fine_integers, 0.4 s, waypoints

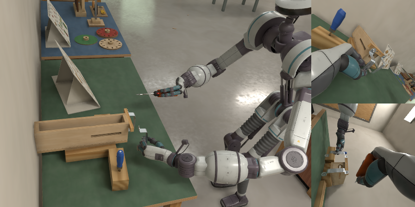R 704 -25 999, 98 16 -14, -7 85 52, 36, tips 26 30 154, 30 87 155, 5 85 154. L 828 221 896, 7 -96 -25, -100 -8 0, 2, tips 22 -47 153, 29 -69 155, 5 -69 154. Base. Camera 1145 1197 1888, -26 -76 -60, -97 23 13
70435,-2549,99902,3315,17047,5264,3553,2648,3038,15367,3015,8724,15503,521,8540,15397,82840,22120,89609,14595,-13510,11239,157,2160,-4699,15298,2910,-6894,15498,530,-6898,15438,0,0,0

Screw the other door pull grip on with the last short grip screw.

68688,12103,98633,3415,17301,5076,2031,2709,5836,14564,2959,6933,15025,515,7863,15130,82815,22165,89625,14593,-13508,11244,0,2392,-6948,14420,2887,-5381,14911,598,-6128,15068,-13,1,4
